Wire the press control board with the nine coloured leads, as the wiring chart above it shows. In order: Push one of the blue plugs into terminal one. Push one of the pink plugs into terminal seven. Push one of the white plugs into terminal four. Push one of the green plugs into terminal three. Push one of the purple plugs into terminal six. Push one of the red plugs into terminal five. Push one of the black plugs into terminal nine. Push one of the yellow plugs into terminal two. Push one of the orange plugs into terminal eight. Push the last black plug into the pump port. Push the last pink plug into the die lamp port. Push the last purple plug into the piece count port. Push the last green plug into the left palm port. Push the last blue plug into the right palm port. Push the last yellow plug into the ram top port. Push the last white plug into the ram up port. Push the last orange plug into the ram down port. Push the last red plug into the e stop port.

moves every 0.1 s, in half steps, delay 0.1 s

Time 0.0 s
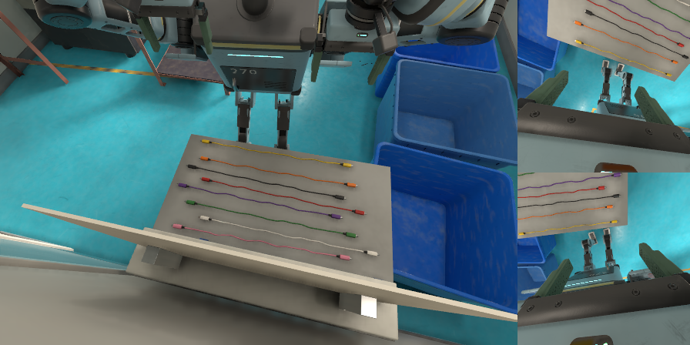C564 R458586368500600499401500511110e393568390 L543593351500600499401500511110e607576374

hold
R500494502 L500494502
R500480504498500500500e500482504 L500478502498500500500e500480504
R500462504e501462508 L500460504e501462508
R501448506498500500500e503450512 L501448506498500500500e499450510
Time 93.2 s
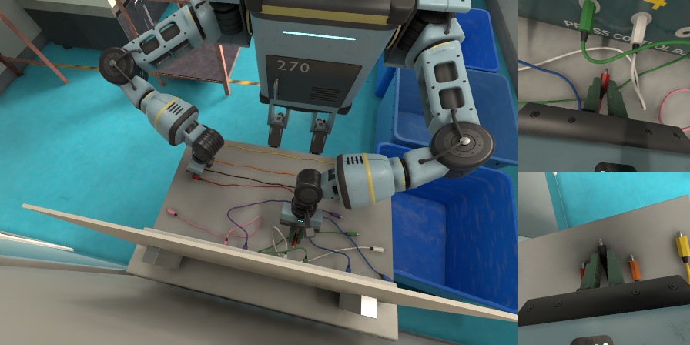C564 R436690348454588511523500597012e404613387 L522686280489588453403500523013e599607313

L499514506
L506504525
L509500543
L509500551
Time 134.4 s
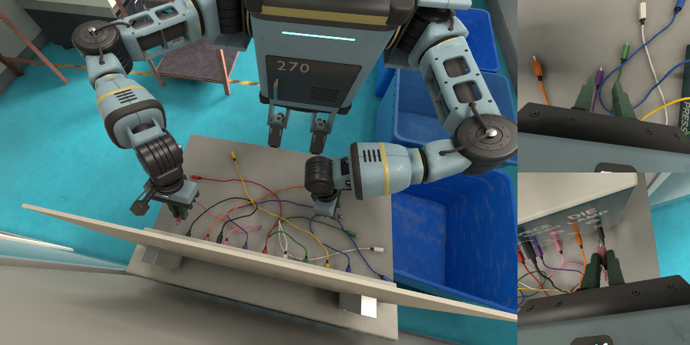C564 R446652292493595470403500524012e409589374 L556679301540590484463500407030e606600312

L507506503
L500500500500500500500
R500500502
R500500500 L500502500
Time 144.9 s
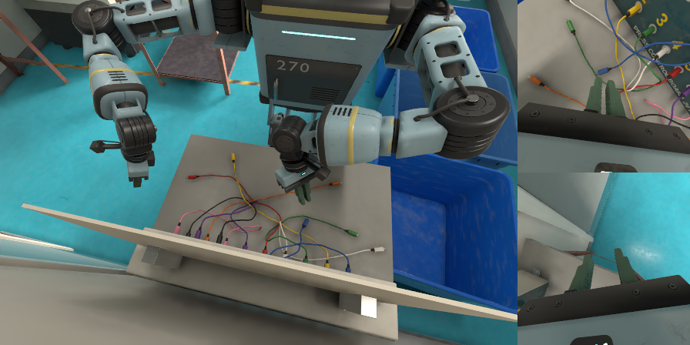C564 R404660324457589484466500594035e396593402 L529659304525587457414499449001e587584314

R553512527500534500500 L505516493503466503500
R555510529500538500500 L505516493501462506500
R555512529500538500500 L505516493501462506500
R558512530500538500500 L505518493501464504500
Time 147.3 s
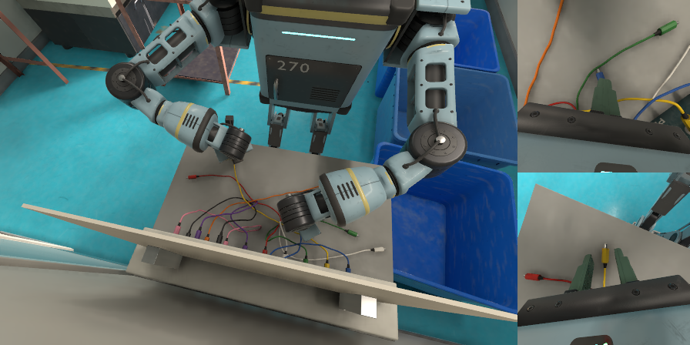C564 R473681358482590540591500541035e415612369 L533681295527595514544500410000e587608314

hold
hold
hold
L502484500500508498530
L506470499501518496500
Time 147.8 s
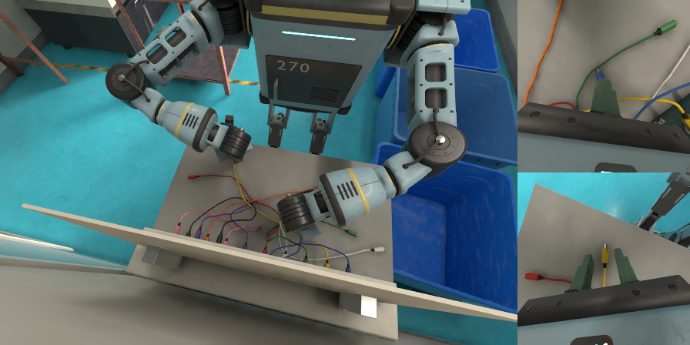C564 R473681358482590540591500541035e415612369 L533681295528595513543500410000e587608314

L519464494501528496500
L533468493501532496500
L545476490499534494500
L551488491499536494500
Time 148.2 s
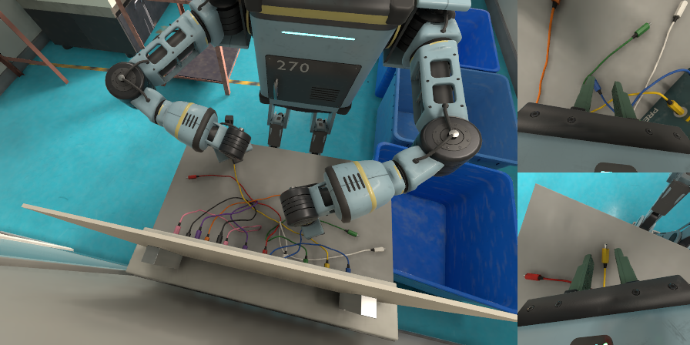C564 R472681358482590540591500541035e415611369 L538673293533594507524499403030e590603313

L553496490501534494500e540478495
L553500488501534496500
L553502488501534496500
L553504490501534494500
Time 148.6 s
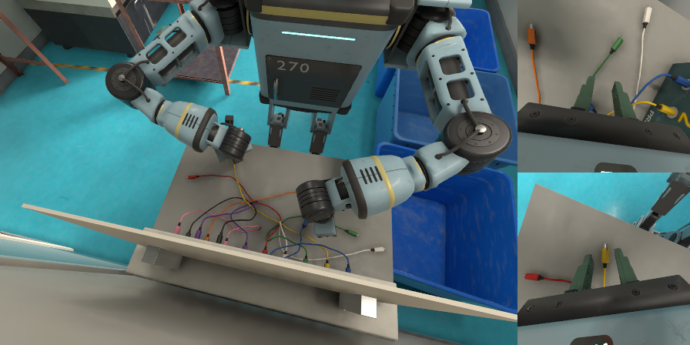C564 R472681358482590540591500541035e415612369 L549672291537593497497498400030e599598312

L551508491501534494500
L549512489501536494500
L547520490499534494500
L545524490499532496500
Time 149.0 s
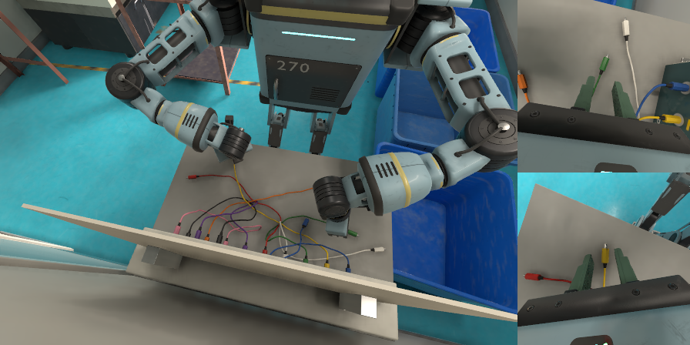C564 R472681358482590540591500541035e415612369 L561675289540591487471499404030e608597312

L539526491502524498500
L532526495502514498500
L518518498500506498500
hold
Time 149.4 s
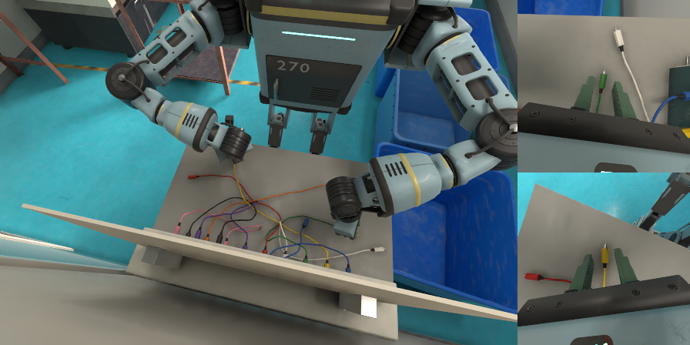C564 R473681358482590540591500541035e415612369 L568680287539590481456501410030e615598313

hold
hold
L498508498500496500500
L497520497500494500500
L499532496
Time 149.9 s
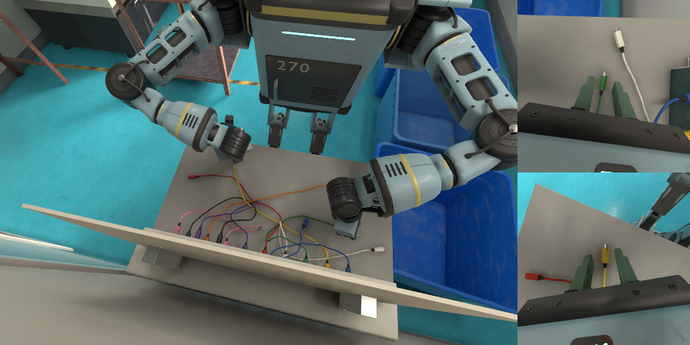C564 R472681358482590540591500541035e415612369 L568681287540590481457500410030e615599313

L500538498500498500500
L500532500
L498522502
L500510500
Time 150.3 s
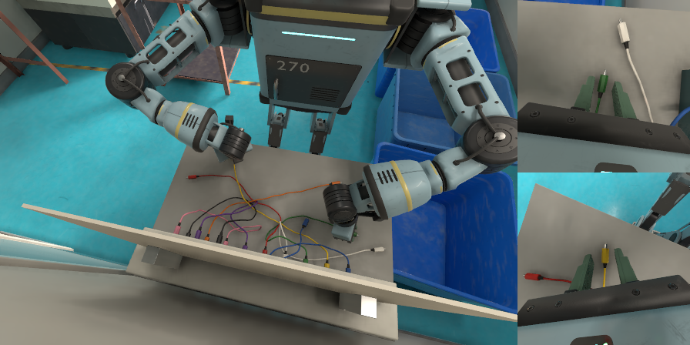C564 R472681358482590540591500541035e415612369 L568688287540590482459500409030e613603313

hold
hold
L500506500500500500470
hold
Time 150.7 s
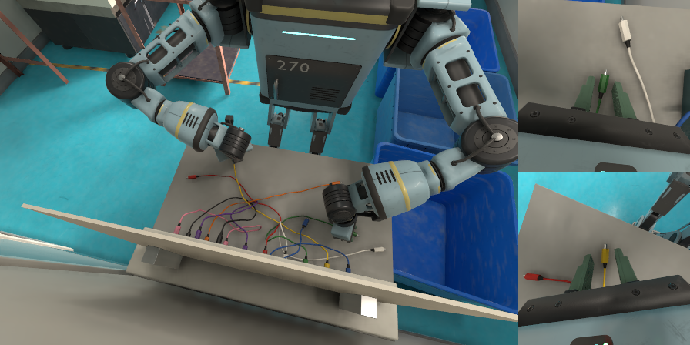C564 R472681358482590540591500541035e415612369 L568689287540590482459500409030e612604313

hold
hold
L503502503
L503486503502506502500
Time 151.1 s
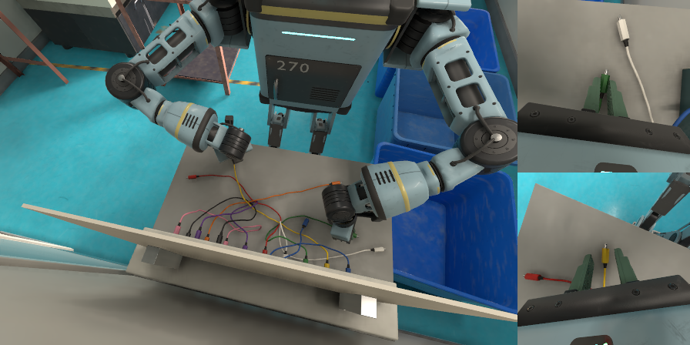C564 R472681358482590540591500541035e415612369 L568689286540590481459499409013e612604313

L502466502502516500500
L499452496500526500500
L497456497500532500500
L497458497502536500500
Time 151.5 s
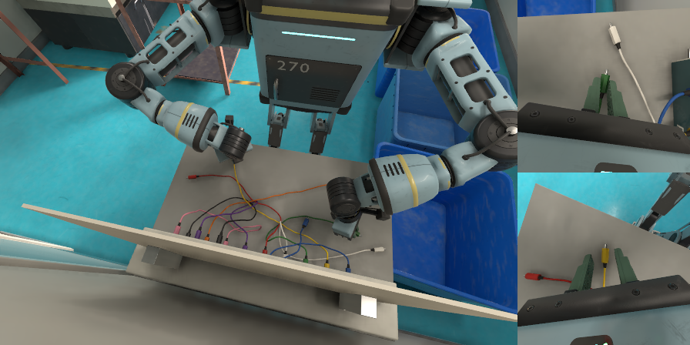C564 R472681358482590540591500541035e415612369 L568682286537590476446500416013e615599313

L497458497502536500500
L497458497500536500500e522462505
L497458495500536500500
L496458493500536500500
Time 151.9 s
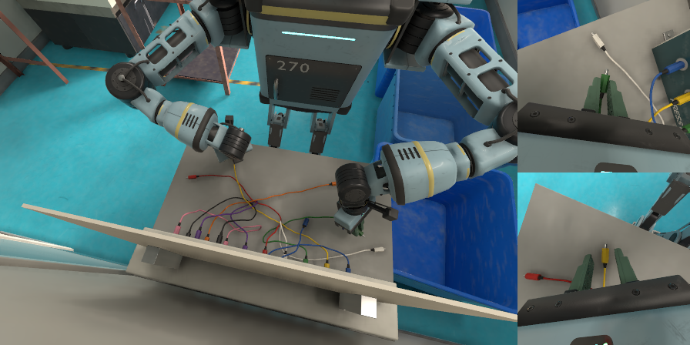C564 R472681358482590540591500541035e415612369 L567672286529590467425500434013e620592314

L494460489500536500500
L491460486500536502500
L490462484500536502500
L489464480500538500500
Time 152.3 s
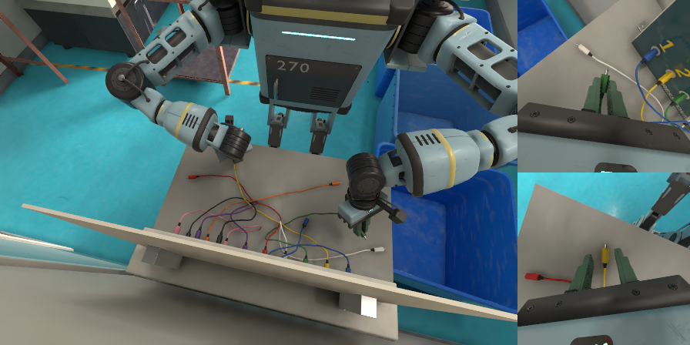C564 R472681358482590540591500541035e415612369 L566663283519590461410500456013e625586316

L489466476500538500500
L486468472500536500500
L485470469500536500500
L485474469500536500500
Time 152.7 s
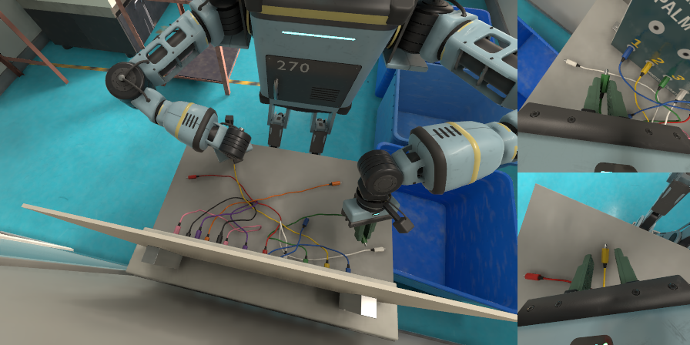C564 R472681358482590540591500541035e415612369 L563656278508590457401500483013e630582318

L484476467500536502500e510486506
L482480465500536502500
L484486463498536500500
L486498462498528500500
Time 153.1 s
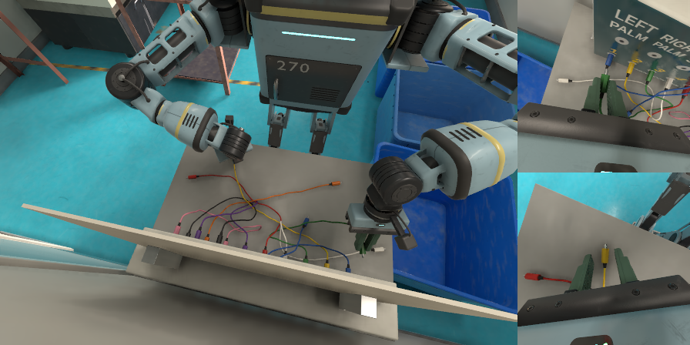C564 R472681358482590540591500541035e415612369 L560651270495590457401500510013e631579319

L488508466500516500500
L493508479500508500500
hold
hold
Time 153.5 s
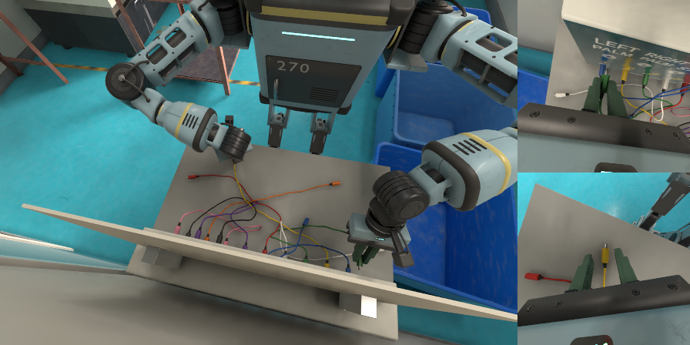C564 R472681358482590540591500541035e415612369 L558652264491590457402500522013e630581318

hold
R500512498 L498500492
R502524498 L496500482502500500500
R502536500 L496500480
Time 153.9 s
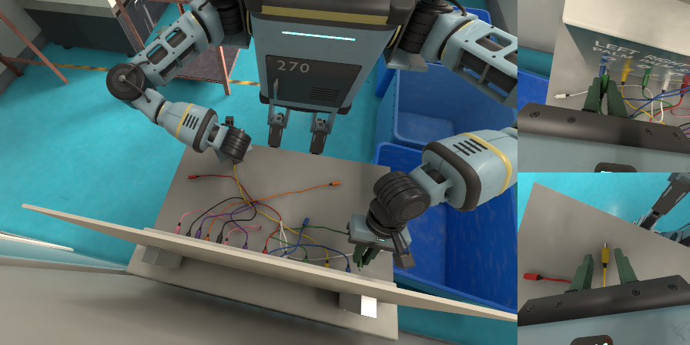C564 R472682358482590540591500541035e415612369 L557652263491590457402500522013e630581318

R500540500 L497500484
R500532500 L497500484
R500522500 L496498482
L496500482
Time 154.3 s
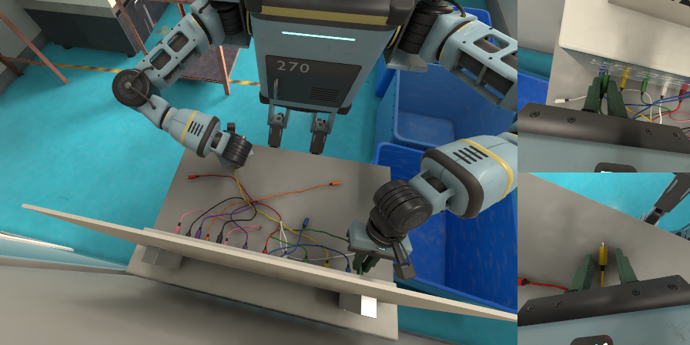C564 R473690358482590540591500541035e416616369 L557652259491590458402500522013e628582317

L495500479498502500500
L494500473
L493500469
L494500471
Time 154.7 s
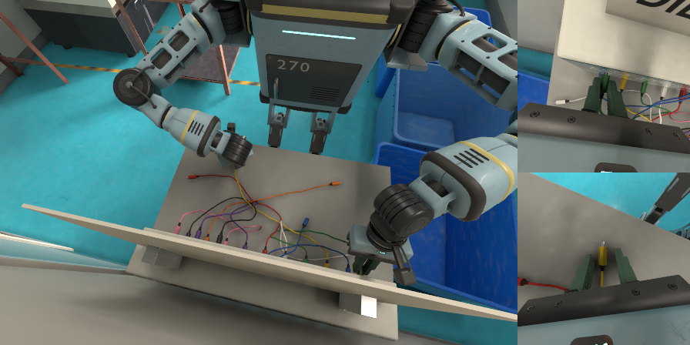C564 R473690358482590540591500541035e417616369 L556652258491591459403500522013e626582317

L495500479
L498500490
L500500500
L499500504
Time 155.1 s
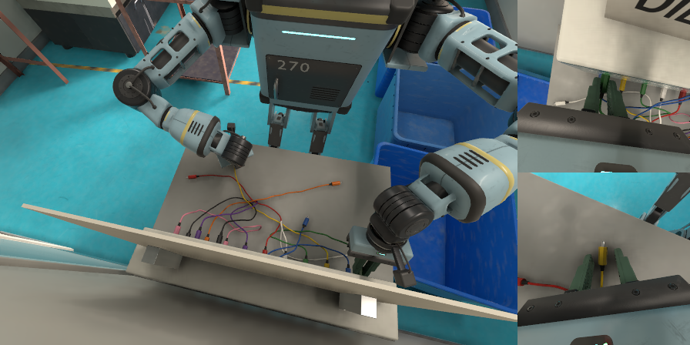C564 R473690358482590540591500541035e416616369 L556652257491590458403500522013e626582317

hold
L498500502
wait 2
L497500497
L496500493500500500517
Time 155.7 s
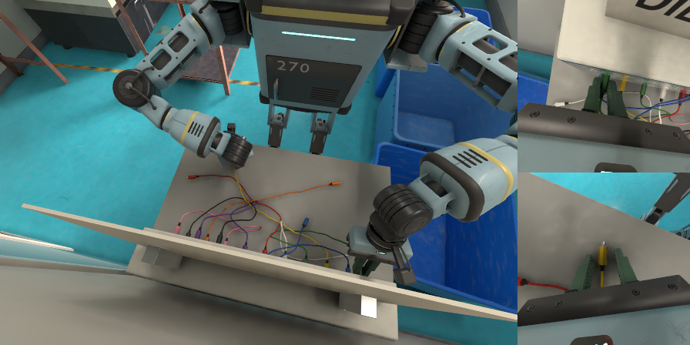C564 R473690358482590540591500541035e417616369 L556652257490590457403500522013e627582317

hold
L500498502500500500520
L503480524502498500500
L504460538500494500500e517468513
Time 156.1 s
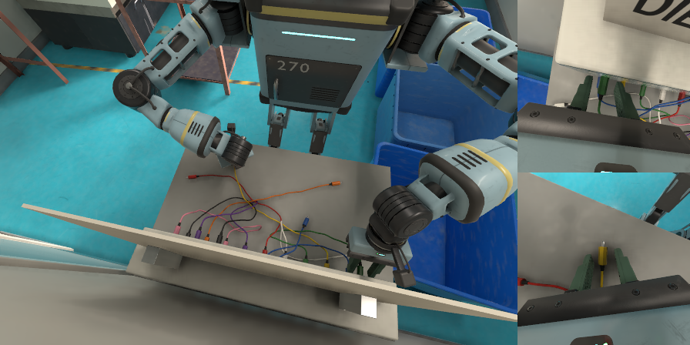C564 R473690358482590540591500541035e417616369 L556651257491590457402500522041e626582317

L502460538500482502500
L499472531503470503500
L493484526505464503500
L489486523503462503500
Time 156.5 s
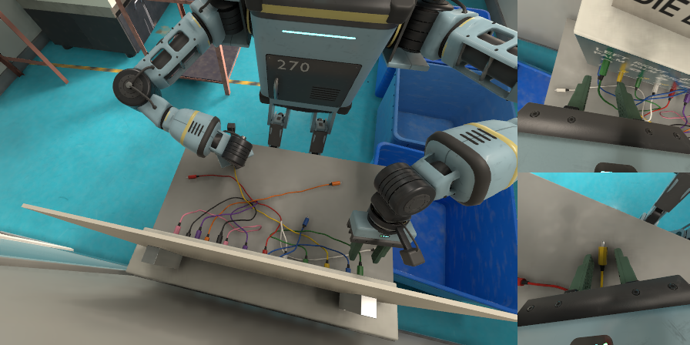C564 R473690358482590540591500541035e417616369 L557644265495590457400498509041e628577319

L485490524503462503500
L483494524503462505500
L482498522503462505500
L482502522503464503500
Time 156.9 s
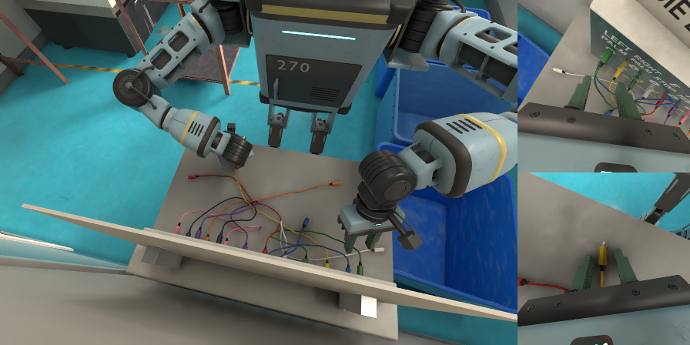C564 R473690358482590540591500541035e417616369 L554642270503591459402495481041e623575317

L480506521503464503500
L480508521503464503500e464496494
L482512520503462503500e464498494
L483516518503462503500e466504493
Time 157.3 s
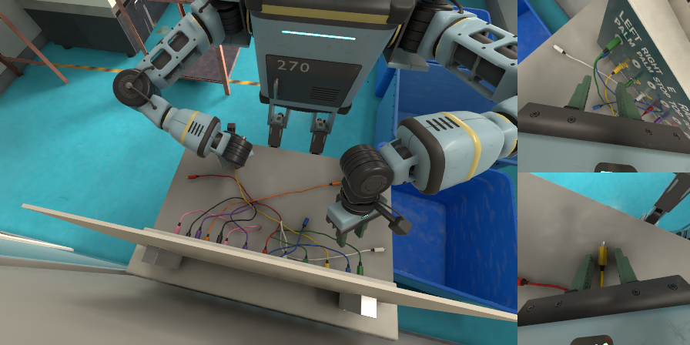C564 R473690358482590540591500541035e417616369 L550643275511592463411493455041e616574316

L483522518505462503500
L485522518503464503500
L485522518503464505500
L487524515503464505500
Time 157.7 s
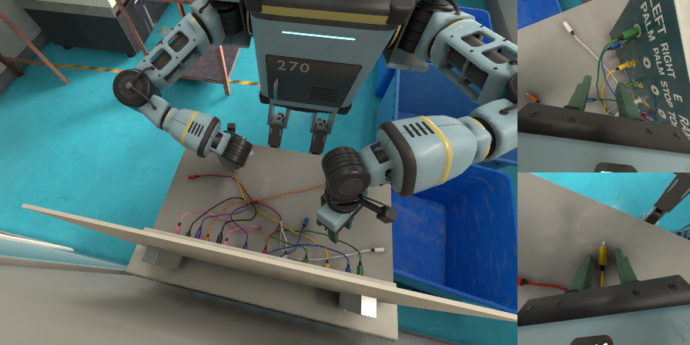C564 R473690358482590540591500541035e417616369 L546647280518593469428491431041e609576314

L489526515503464503500
L488526513503462503500
L488528513503462503500
L488528513503464503500
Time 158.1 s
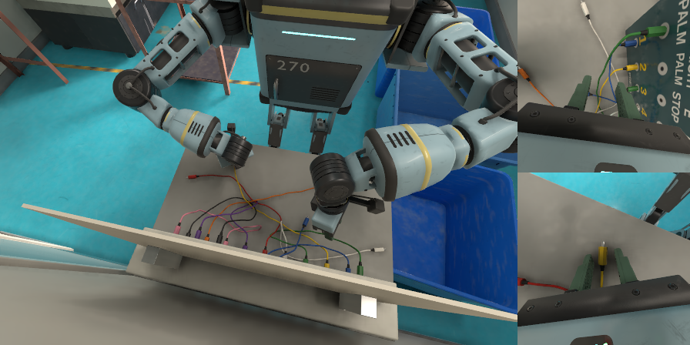C564 R473690358482590540591500541035e417616369 L544652283523595477450491414041e603580313

L488528513503464503500
L488526513503462505500
L488528513501462506500
L490528512503464503500
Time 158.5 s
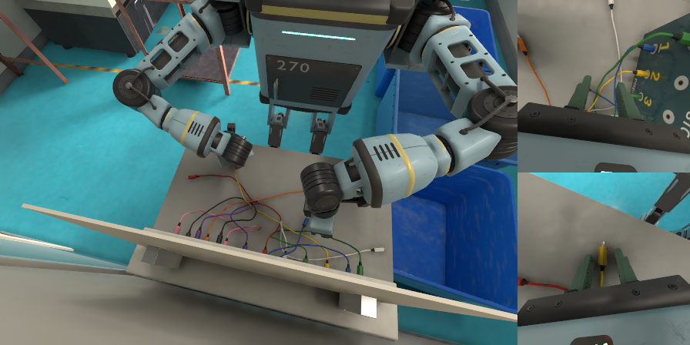C564 R473690358482590540591500541035e417616369 L541658286525596486477492403041e599584312

L490528512503464503500
L488528513503464503500
L488528513503464503500
L490528510503464503500
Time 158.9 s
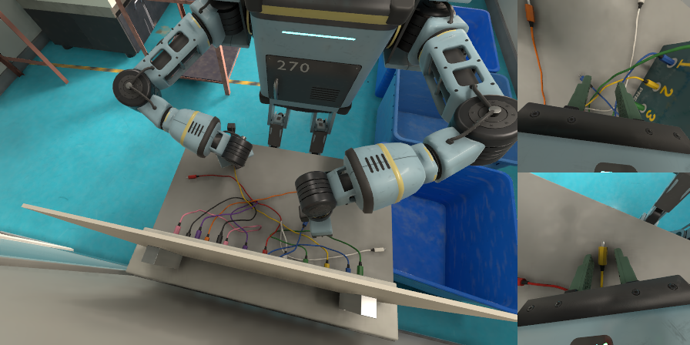C564 R473690358482590540591500541035e417616369 L539664289524597495505493400041e597589312

L490528510503462505500e492516500
L488530511503462505500
L488528511501464504500
L488530511503464503500
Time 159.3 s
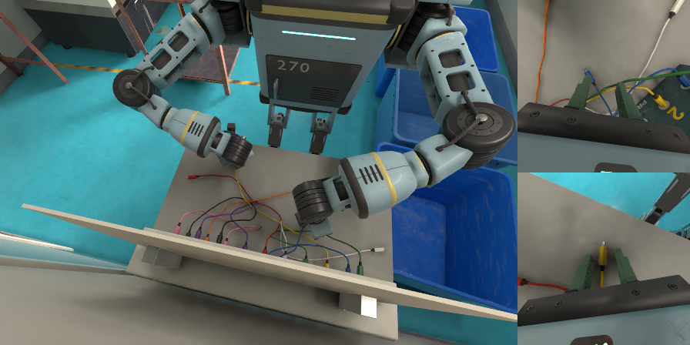C564 R473690358482590540591500541035e417616369 L537670291521598503533496406041e595593312

L488530511503464503500
L490532510503464503500
L490532510503472503500
L488532509501482504500
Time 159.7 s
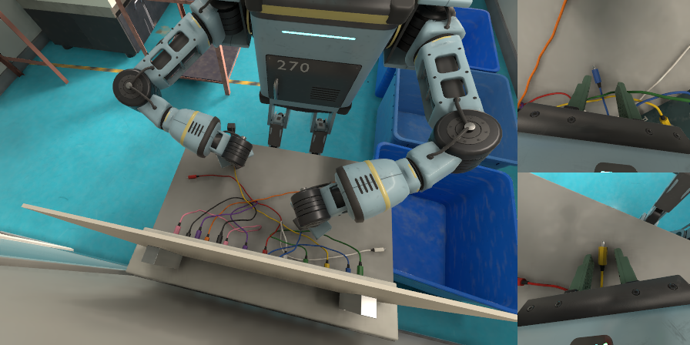C564 R473690358482590540591500541035e417616369 L534677294517598510557499418041e594598312

L491520506
L498508500500498500500
hold
L500500500
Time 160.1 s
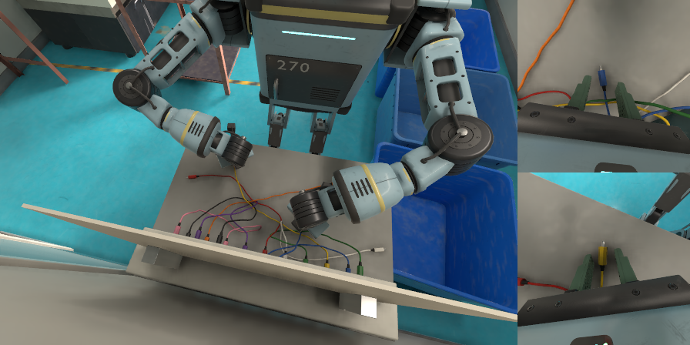C564 R473690358482590540591500541035e417616369 L533681295514598512564500423041e594601312

L500502500500502500493
L498510500497510503500
L498522500495518505500
L498532500497514505500
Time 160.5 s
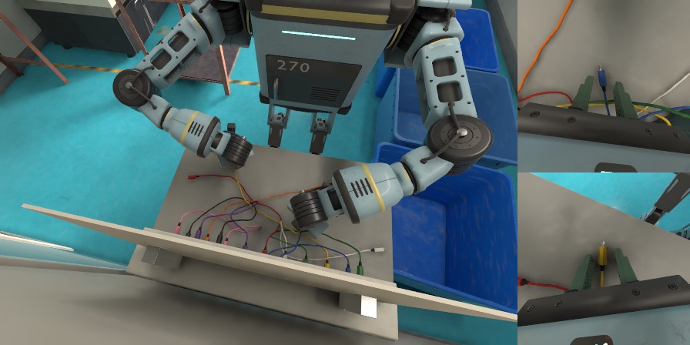C564 R473690358482590540591500541035e417616369 L533682295514598511562500421034e594601312

L498538500500506502500
L500534498
L500524498
hold
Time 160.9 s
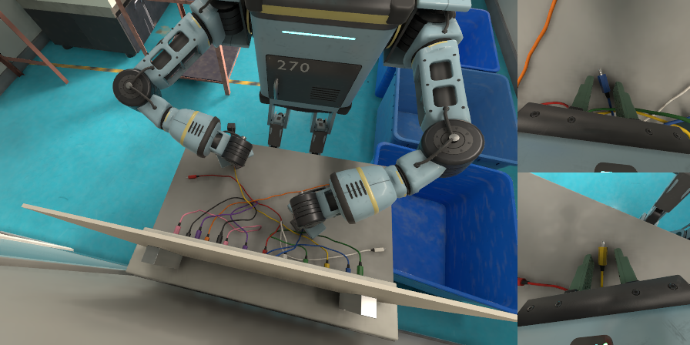C564 R473690358482590540591500541035e417616369 L533689296513599509556500417034e593606313

hold
hold
L500508500500500500466
hold
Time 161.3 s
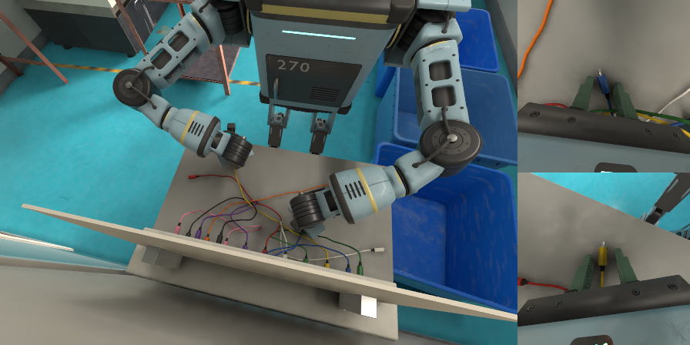C564 R473690358482590540591500541035e417616369 L533690295513599509556500417034e593606313

hold
hold
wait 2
L497502505502502500500
L497488505502510500500
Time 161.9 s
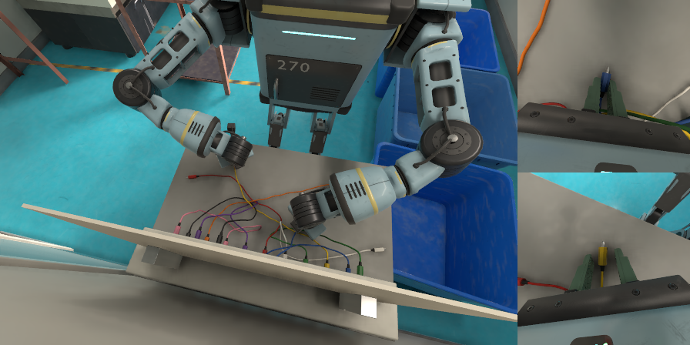C564 R473690358482590540591500541035e417616369 L533690295513599508557499418012e593606313

L498472502500518498500
L501464496497528497500
L501468496497534497500
L502472498497536495500
